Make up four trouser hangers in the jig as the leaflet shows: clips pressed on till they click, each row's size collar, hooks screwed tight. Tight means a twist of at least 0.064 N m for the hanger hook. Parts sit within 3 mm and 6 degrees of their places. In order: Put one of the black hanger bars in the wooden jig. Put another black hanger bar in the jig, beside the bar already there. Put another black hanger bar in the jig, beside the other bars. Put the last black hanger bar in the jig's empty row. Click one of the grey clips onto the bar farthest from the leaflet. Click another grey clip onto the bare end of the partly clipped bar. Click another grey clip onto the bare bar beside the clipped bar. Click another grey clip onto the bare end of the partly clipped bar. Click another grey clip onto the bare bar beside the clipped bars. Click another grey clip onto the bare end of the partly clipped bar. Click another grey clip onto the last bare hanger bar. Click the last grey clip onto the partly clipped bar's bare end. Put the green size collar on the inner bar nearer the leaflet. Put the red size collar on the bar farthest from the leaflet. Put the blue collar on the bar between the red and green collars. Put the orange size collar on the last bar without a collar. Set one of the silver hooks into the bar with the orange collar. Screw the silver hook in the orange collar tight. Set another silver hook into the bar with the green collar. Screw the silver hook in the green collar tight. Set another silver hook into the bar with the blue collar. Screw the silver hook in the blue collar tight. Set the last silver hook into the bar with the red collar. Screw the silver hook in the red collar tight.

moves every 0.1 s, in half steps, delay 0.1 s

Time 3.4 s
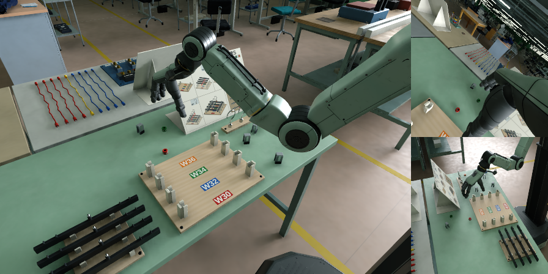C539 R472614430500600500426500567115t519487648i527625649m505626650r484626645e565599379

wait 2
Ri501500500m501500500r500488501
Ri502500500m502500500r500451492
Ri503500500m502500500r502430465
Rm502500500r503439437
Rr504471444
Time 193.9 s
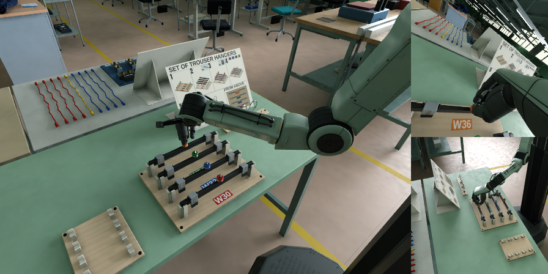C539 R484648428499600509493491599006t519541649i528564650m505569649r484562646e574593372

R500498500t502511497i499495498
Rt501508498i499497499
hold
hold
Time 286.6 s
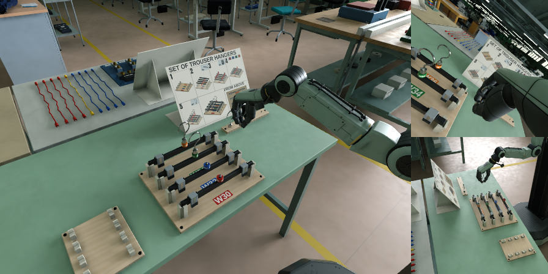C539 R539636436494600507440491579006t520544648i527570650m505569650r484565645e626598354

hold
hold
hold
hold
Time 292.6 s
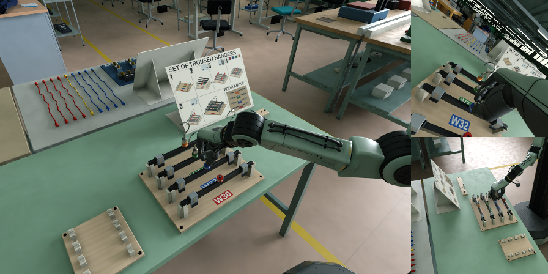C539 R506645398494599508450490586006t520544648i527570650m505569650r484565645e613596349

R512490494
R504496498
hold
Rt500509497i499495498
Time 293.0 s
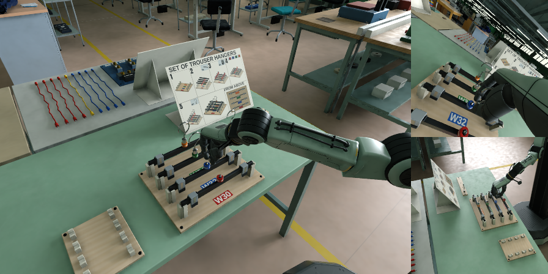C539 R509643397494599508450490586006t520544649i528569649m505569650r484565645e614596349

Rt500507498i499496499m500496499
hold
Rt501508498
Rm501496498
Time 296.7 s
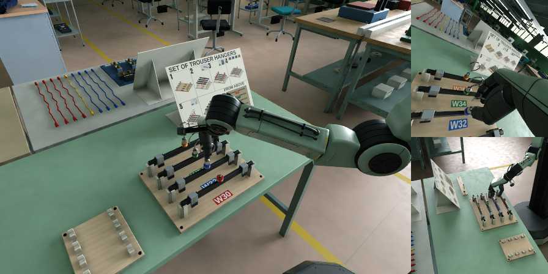C539 R504635400500600502485498599020t519537649i527577650m505576650r484575645e596590352

R498448502498472500500t500506498i500496499m500498499
R498474500498460500500t500501500i500498500m500499500
R500494498500442500500m500498500
R502500498500436500500
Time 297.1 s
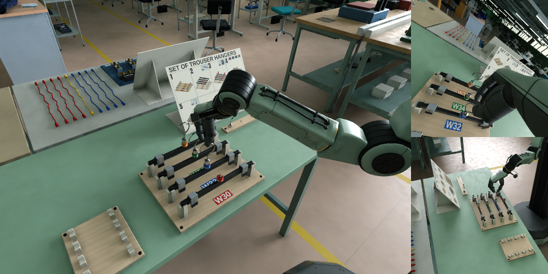C539 R504626400500600500456500590013t519541648i527573650m505573650r484574645e600591353

R504498496500434500500t500499500
R504500498500434502500
R504502498498434502500
R504502498498434500500
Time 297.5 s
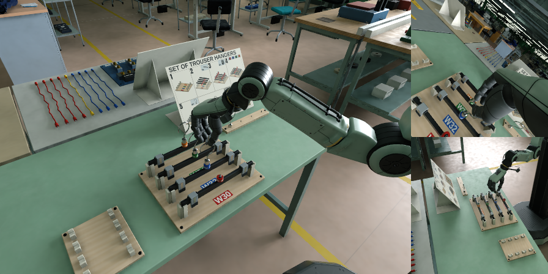C539 R505625399500600501414500551014t519540649i527573650m505573650r484574645e609594355

R502500500500434500500
R502500500498434502500
R504502500498434502500
R506502500498436500500
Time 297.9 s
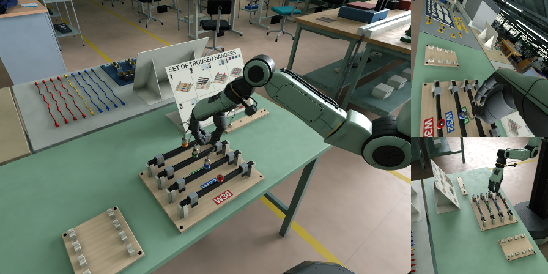C539 R506625399500600501400500509014t519540649i527573650m505573650r484574645e608593359

R504500500498436500500
R504500500498434500500
R504502502498434498500
R502500504498434498500
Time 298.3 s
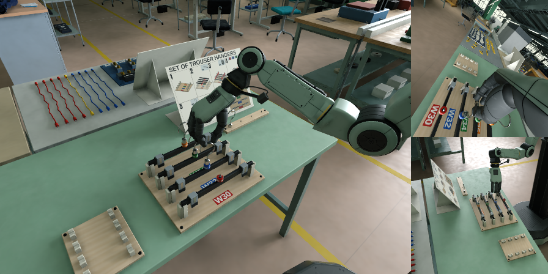C539 R507625399499600501409499460014t519540649i527573650m505573650r484574645e603590367

R502500504498434498500
R504500502498434498500
R504500502498434498500
R502502504500434498500
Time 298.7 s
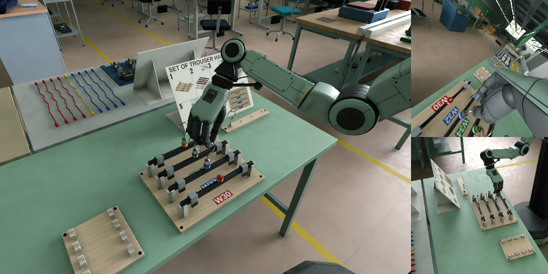C539 R507626400499600500445500416014t519540649i527573650m505573650r484574645e589579378

R502502502500438498500
R500500500498462498500
R500500500
R502500500500500500500
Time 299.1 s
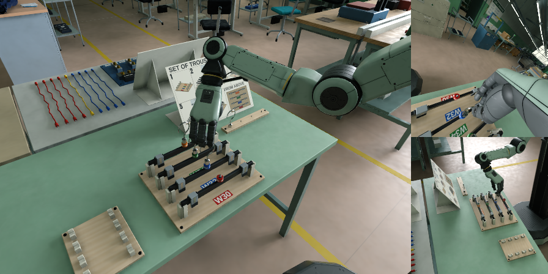C539 R507626400500600499473499404014t519540649i527573650m505573650r484574645e582572382

hold
hold
R498510500
R498520500502506498500
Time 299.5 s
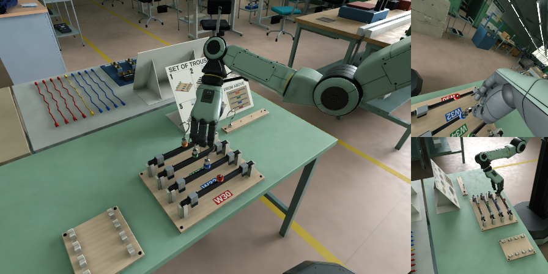C539 R508626400499600500472499404014t519540649i527573650m505573650r484574645e582572382

R500518498502530498500
R500510496500554500500
R500504496500566502500
R498502496500568502500
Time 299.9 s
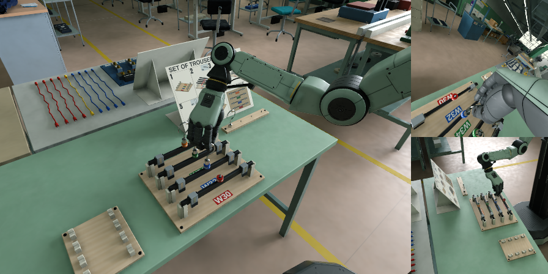C539 R507629400501600500446501416015t519539649i527573650m505573650r484574645e587577380

R498500498500566500500
R496500498500566500500
R496502498500568500500
R498500498502568500500
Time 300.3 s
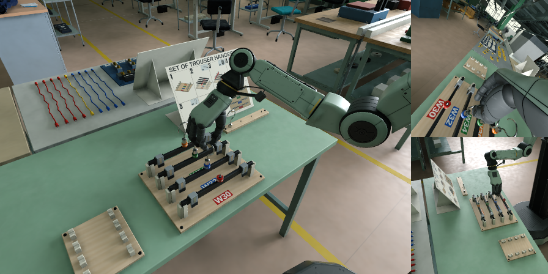C539 R506629399501600500412501453015t519539649i527573650m505573650r484574645e599587371

R498500498502566502500
R496500498502566502500t501501500
R496500500500566500500
R494500500500566500500
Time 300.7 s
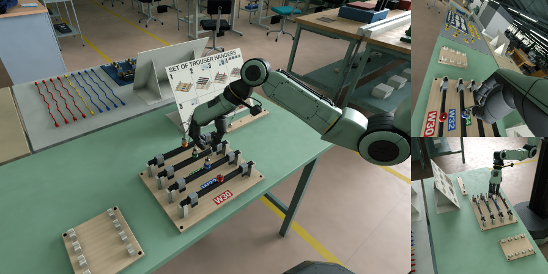C539 R506629399501600500400501503015t519539649i527573650m505573650r484574645e607592362

R494500500502566500500
R496500500502564500500
R496500502502562500500
R496500502502562500500t500501500
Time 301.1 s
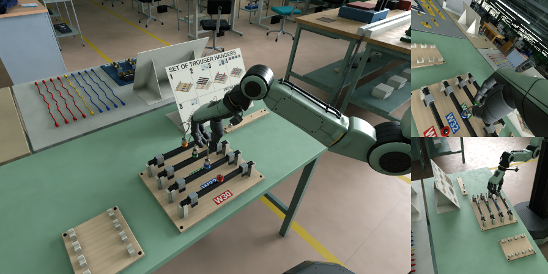C539 R505629399500600499414501550015t520539649i527573650m505573650r484574645e610594356

R496500502502564500500m499499500
R498500502502566498500
R498500504500568498500
R498500504500568498500
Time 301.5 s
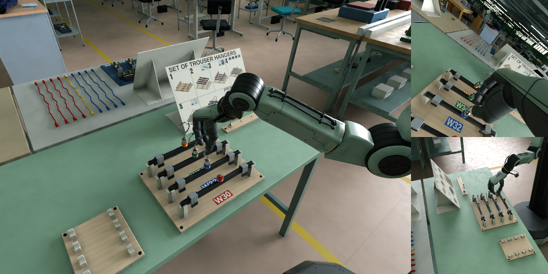C539 R504629400500600499448501586014t519540649i527573650m504573650r484574645e605593353

R498500504502566498500
R498500502502566498500m501499500
R498500502500566498500
R500500504500566498500m501499499
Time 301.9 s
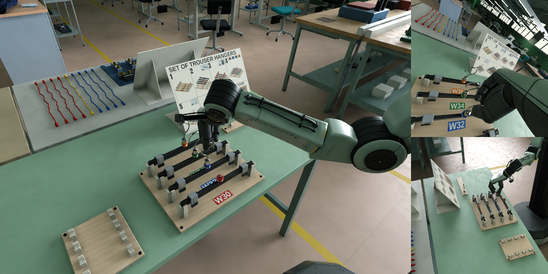C539 R504630400499600500497500600014t519540649i527573650m505573650r484574645e594589353

R500500504500568498500
R500498504500564498500
R500496500500520498500
R500494498498466498500
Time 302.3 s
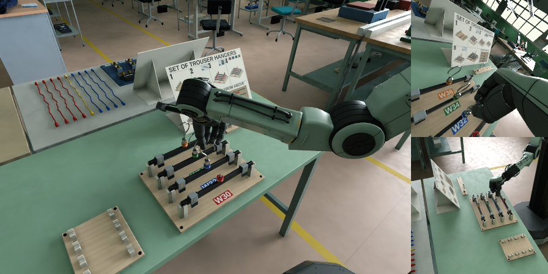C539 R504629401499600500542500591014t519540649i527573650m505573649r484574645e580580354

R502488496498440500500
R502482496500434500500m500501501
R502484496500432500500t500499500
R500490496500432500500
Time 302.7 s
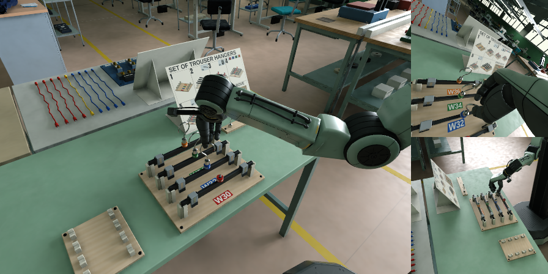C539 R504626400500600499491501600014t519540649i527573650m505573650r484574645e593588353

R500494496500434500500
R502498496500434502500
R502500496500434502500
R504500498500434502500
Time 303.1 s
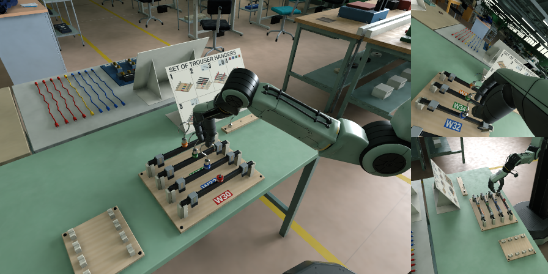C539 R504626400501600500449501586015t519539649i527573650m505573650r484574645e601592353

R504500498498434502500
R502502498498434500500
R502502498500434500500
R504500500498434502500
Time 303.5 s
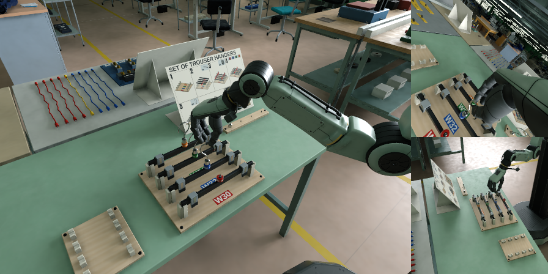C539 R505626399501600500413501549015t519539649i527573650m505573650r484574645e608594355

R506500500498434502500
R504500500498436500500
R504500500498434500500
R504500502498434500500
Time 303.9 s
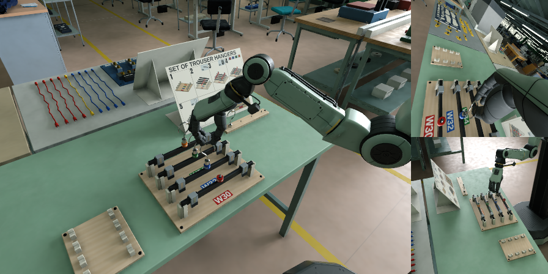C539 R506625399500600501400500501015t519539649i527573650m505573650r484574645e608593361

R504502502498434498500
R504500502498434498500
R504498502498434500500
R504498504498434500500
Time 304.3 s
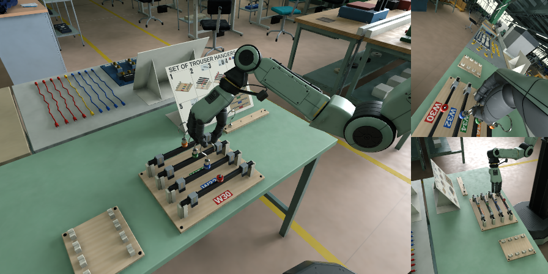C539 R507626399500600501416500446015t519539649i527573650m505573650r484574645e599587371

R502502502498434498500
R502504502498434498500
R502508504498434498500
R502514504500436498500
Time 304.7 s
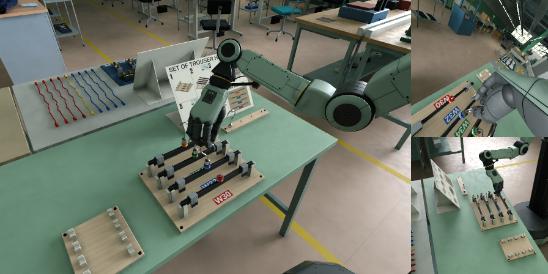C539 R507626400499600501448500415015t519539649i527573650m505573650r484574645e590580378

R502510502500456498500
hold
R500498500500498500500
hold
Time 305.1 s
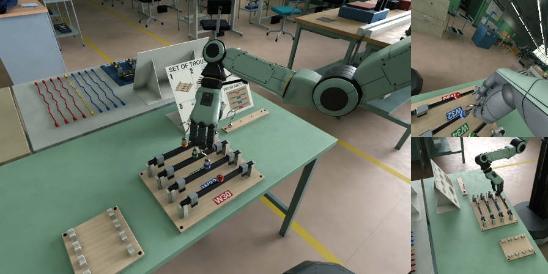C539 R507628400500600500471500404015t519539649i527573650m505573650r484574645e582572382

R500500500500502500500
R500506500500524500500
R498512498500550500500
R500508496500564500500
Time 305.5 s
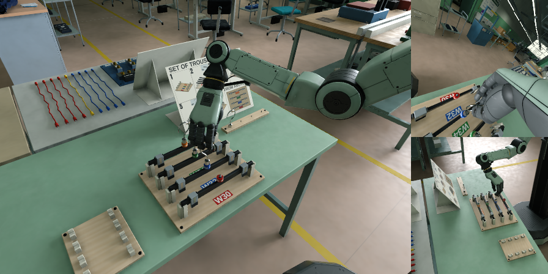C539 R507629400500600500459500409015t519539649i527573650m505573650r484574645e584574381

R500502496500566500500
R498500496500566500500t500501500
R496500498500568500500m500499499
R496502496500568502500
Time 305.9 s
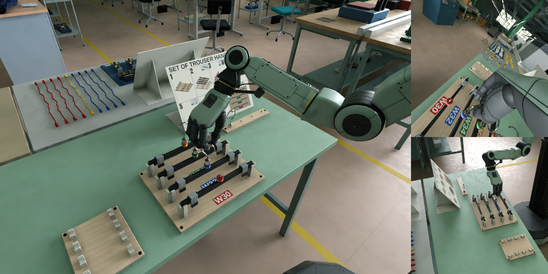C539 R507629399501600500420501440016t519539649i527573650m505574650r484574645e595584374

R496502496502566502500
R498500498502566500500
R496500498502566500500t501502499m499499500
R494500500502566500500
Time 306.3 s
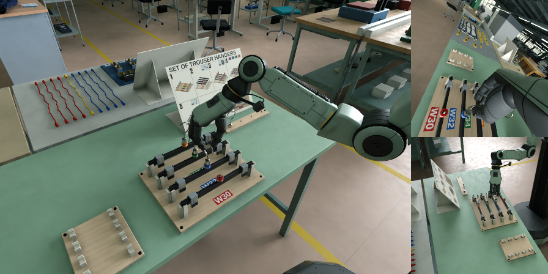C539 R506630399501600500400501494015t519539649i527573650m505573650r484574645e607592362

R496500500500566500500
R496500500500564502500
R496500500502564500500
R496500502502564500500m501499500
